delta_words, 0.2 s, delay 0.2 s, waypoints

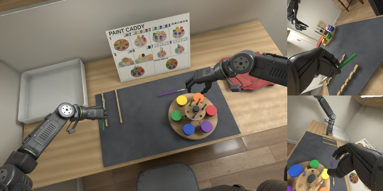R 152 643 290, -13 97 -19, -97 -9 24, 38, tips 12 14 104, 20 65 105, 5 65 106, -8 34 56, -18 33 50. L -275 805 243, 8 97 24, -100 8 0, 4, tips 12 -29 105, 20 -45 105, 5 -45 106, -8 -35 49, -18 -34 45. Base. Camera 894, -8 91 40, 100 9 0

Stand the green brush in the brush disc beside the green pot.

R left 71 up 36 near 1 tipnear 13 ccw 4 tipleft 10 close 1t500500500i500500500m500500500r500500499l500500500 L right 131 up 53 near 10 tipaway 21 cw 18 tipright 7 close 4t501491497i499503499m500504498r500501501l500500500 B500500500
